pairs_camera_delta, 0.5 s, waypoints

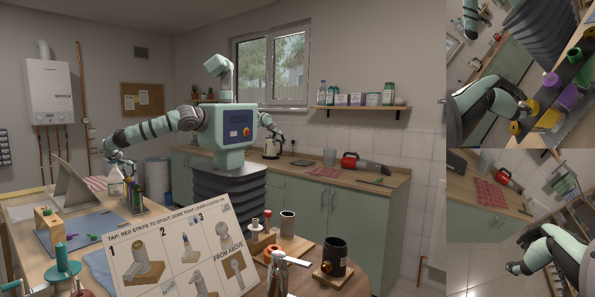R 383 -33 1839, 1 99 17, 100 -1 -1, 40, tips 12 13 104, 18 66 105, 3 66 105. L -538 156 1510, 1 98 18, -89 9 -45, 15, tips 13 -25 105, 17 -52 106, 4 -53 105. Base. Camera 571, -1 -99 -17

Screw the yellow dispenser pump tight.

R: position x=-3 y=-1 z=+1 rotation rx=+0.0 ry=+0.0 rz=-0.1 grip=+1 thumb thumb_x=+0 thumb_y=+0 thumb_z=+0 index index_x=+0 index_y=+0 index_z=+0 middle middle_x=+0 middle_y=+0 middle_z=+0 | L: position x=-1 y=-6 z=-2 rotation rx=-0.6 ry=+17.5 rz=+3.0 grip=+1 thumb thumb_x=+0 thumb_y=-2 thumb_z=-1 index index_x=+0 index_y=-2 index_z=+1 middle middle_x=+0 middle_y=-2 middle_z=+2 | base forward=+0 left=+0 turn_left=+0.0
